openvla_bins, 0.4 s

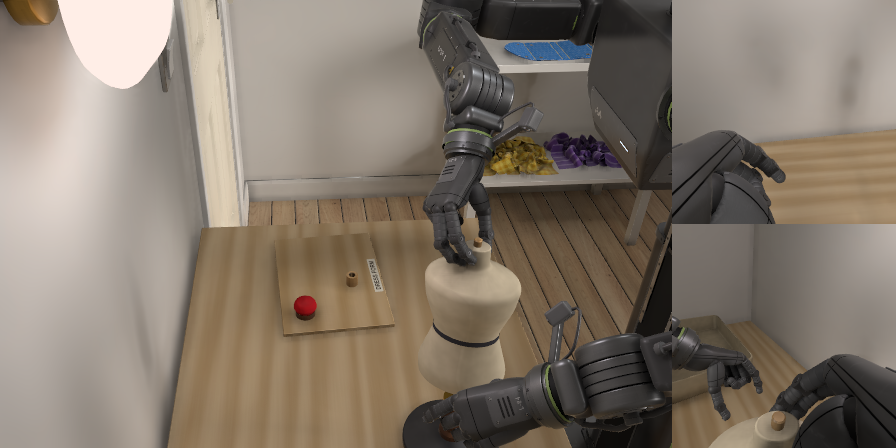R 169 33 852, 33 94 13, -78 35 -52, 22, tips 13 22 104, 19 55 105, 5 58 105, -9 36 47, -18 35 43. L 141 214 809, -19 35 92, 94 -19 27, 40, tips 13 -3 105, 13 -76 106, 6 -37 62, -8 -34 55, -18 -33 50. Base. Camera 880, 0 -82 -58

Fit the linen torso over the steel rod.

129 152 145 128 128 128 21 128 128 128 128 128 128 128 128 128 128 128 128 128 128 128 128 128 128 128 128 128 129 128 128 128 128 128 128 128 128 128 128 128 128 128 128 128 128 128 128
